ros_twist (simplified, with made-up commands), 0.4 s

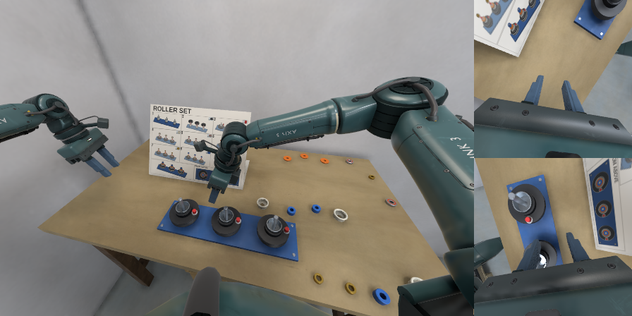R 446 1 106, 10 29 -95, 93 -36 -1, 52. L 564 336 146, -3 -28 -96, -100 9 0, 38. Base. Camera 115 -14 491, 78 -12 -61, -16 -99 0

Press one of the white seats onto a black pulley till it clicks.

right_twist: {linear: {x: 0.020, y: -0.229, z: -0.029}, angular: {x: 0.06, y: -0.04, z: 0.00}}
right_gripper: {position: 0.058}
left_twist: {linear: {x: 0.000, y: 0.000, z: 0.000}, angular: {x: 0.00, y: 0.00, z: 0.00}}
left_gripper: {position: 0.038}
cmd_vel: {linear: {x: 0.000, y: 0.000}, angular: {z: 0.000}}
